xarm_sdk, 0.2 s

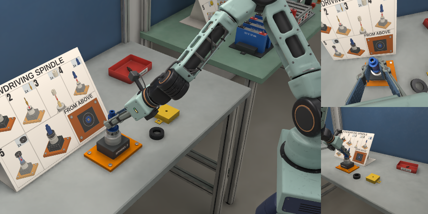R 618 -41 135, 69 -16 -71, -24 -97 -1, 26. Camera 259 983 977, 16 -79 -59, -97 -22 3
arm.set_servo_cartesian([617.5, -41.2, 134.5, -179.4, -45.1, -14.3])
arm.set_gripper_position(162)

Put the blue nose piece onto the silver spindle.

arm.set_servo_cartesian([616.6, -41.2, 130.5, -179.4, -45.0, -14.3])
arm.set_gripper_position(0)
